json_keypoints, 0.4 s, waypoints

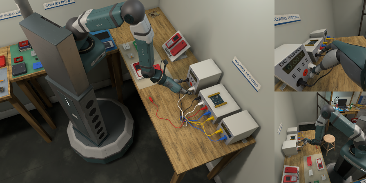R 263 -544 888, 71 -43 -56, -51 -86 2, 58, tips 15 -4 125, 15 95 126, 6 44 75. Base. Camera -466 -771 1908, 44 35 -83, 59 -81 -2
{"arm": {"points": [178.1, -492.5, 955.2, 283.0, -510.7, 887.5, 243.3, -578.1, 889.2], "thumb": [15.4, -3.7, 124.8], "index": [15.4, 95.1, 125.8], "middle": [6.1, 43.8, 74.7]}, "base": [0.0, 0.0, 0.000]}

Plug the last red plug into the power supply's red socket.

{"arm": {"points": [171.7, -465.7, 975.8, 247.6, -495.0, 883.2, 228.8, -545.5, 901.2], "thumb": [15.7, 13.4, 124.8], "index": [15.4, 78.7, 125.6], "middle": [6.1, 43.0, 75.1]}, "base": [0.1, 0.0, 0.000]}
